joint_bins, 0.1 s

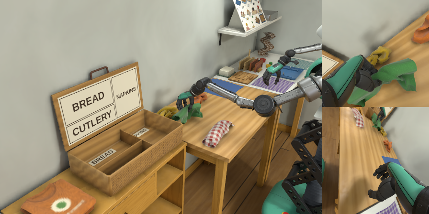R joints 67 88 -78 118 100 -41 -30, 419 -281 901, 1 1 -100, 63 78 2, 45, tips 15 16 124, 21 77 125, 4 77 125, -13 77 122, -28 79 109. L joints 56 30 -24 58 36 -62 3, 690 349 890, 2 0 -100, -100 -1 -2, 6, tips 14 -26 125, 21 -48 125, 3 -47 125, -13 -49 122, -28 -63 109. Torso joints 272. Base. Camera -127 1665 1712, 53 -71 -46, -80 -60 0

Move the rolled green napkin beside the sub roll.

128 128 128 128 128 128 128 122 128 128 128 128 128 128 128 128 128 128 128 128 128 128 128 127 128 128 129 127 130 129 0 128 128 128 128 128 128 128 128 128 128 128 128 128 128 128 128 128 128 128
